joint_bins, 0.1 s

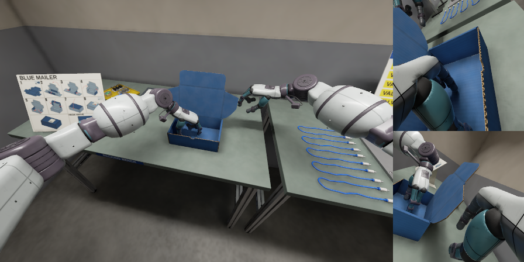R joints 85 54 -62 81 127 -48 -63, 825 -248 149, 20 42 -88, 39 79 47, 18, tips 21 31 153, 23 85 154, 9 54 93. L joints 86 35 -70 86 89 -61 -38, 757 35 23, 1 0 -100, -18 98 -1, 52, tips 22 -8 153, 21 -107 155, 9 -54 93. Torso joints 471. Base. Camera 199 1 586, 72 0 -70, 0 -100 0

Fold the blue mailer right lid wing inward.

128 128 128 130 127 129 129 37 128 128 128 128 128 128 128 128 128 128 128 128 128 128 128 128 118 128 128 128 128 127 128 128 128 128 128 128 128 128
